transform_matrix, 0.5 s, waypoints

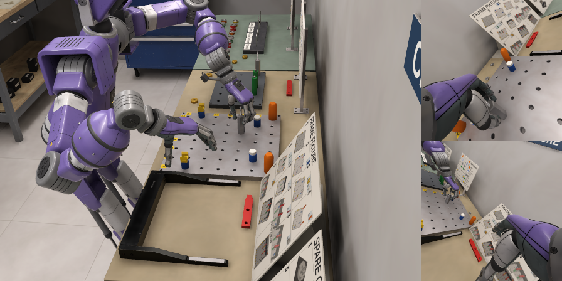R 388 -383 243, 14 10 -98, 81 56 17, 96, tips 15 -12 123, 21 106 124, 4 106 125, -13 107 122. L 471 92 64, -1 0 -100, -86 51 1, 31, tips 15 -24 124, 24 -70 125, 6 -70 125, -10 -40 66. Base. Camera 626 -1335 924, -15 82 -55, 99 15 -6
right matrix: -0.570 0.809 0.142 0.388 0.821 0.562 0.098 -0.383 0.000 0.173 -0.985 0.243; gripper: 0.096; thumb: 0.015 -0.012 0.123; index: 0.021 0.106 0.124; middle: 0.004 0.106 0.125; ring: -0.013 0.107 0.122
left matrix: -0.508 -0.861 -0.011 0.471 -0.861 0.508 0.004 0.092 0.002 0.012 -1.000 0.064; gripper: 0.031; thumb: 0.015 -0.024 0.124; index: 0.024 -0.070 0.125; middle: 0.006 -0.070 0.125; ring: -0.010 -0.040 0.066
base: 0.000 0.000 0.000

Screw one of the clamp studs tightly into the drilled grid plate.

right matrix: -0.570 0.809 0.142 0.388 0.821 0.562 0.099 -0.383 0.000 0.173 -0.985 0.243
left matrix: 0.512 -0.859 0.003 0.473 -0.859 -0.512 0.001 0.091 0.000 -0.003 -1.000 0.064; thumb: 0.016 -0.023 0.124; index: 0.024 -0.069 0.125; middle: 0.006 -0.071 0.125; ring: -0.010 -0.041 0.065
